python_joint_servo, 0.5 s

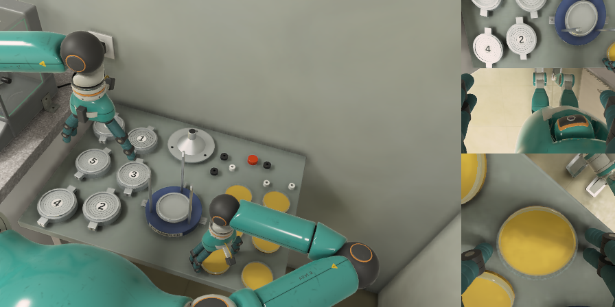R joints 93 71 -71 137 83 -85 -47, 357 -171 19, 1 0 -100, -70 72 -1, 96, tips 0 -57 145, 12 56 147, -12 56 147. L joints 154 71 -82 112 -46 100 -12, 349 128 345, 0 0 -100, 0 -100 0, 126, tips 0 75 145, 12 -74 147, -12 -74 147. Torso joints 394. Base. Camera -141 -252 999, 66 12 -74, 31 -94 12
right.servo_j([1.627, 1.247, -1.235, 2.390, 1.456, -1.478, -0.817])
right.gripper.move(0.096)
right.move_thumb(0.000, -0.057, 0.145)
right.move_index(0.012, 0.056, 0.147)
right.move_middle(-0.012, 0.056, 0.147)
left.servo_j([2.695, 1.241, -1.431, 1.960, -0.799, 1.750, -0.207])
left.gripper.move(0.126)
left.move_thumb(0.000, 0.075, 0.145)
left.move_index(0.012, -0.074, 0.147)
left.move_middle(-0.012, -0.074, 0.147)
torso.move(0.394)
base.move(0.000, 0.000, 0.000)

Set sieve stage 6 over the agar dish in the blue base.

right.servo_j([1.629, 1.247, -1.234, 2.391, 1.459, -1.479, -0.816])
right.gripper.move(0.065)
right.move_thumb(0.000, -0.042, 0.146)
right.move_index(0.012, 0.042, 0.147)
right.move_middle(-0.012, 0.042, 0.147)
left.servo_j([2.692, 1.243, -1.432, 1.961, -0.802, 1.749, -0.209])
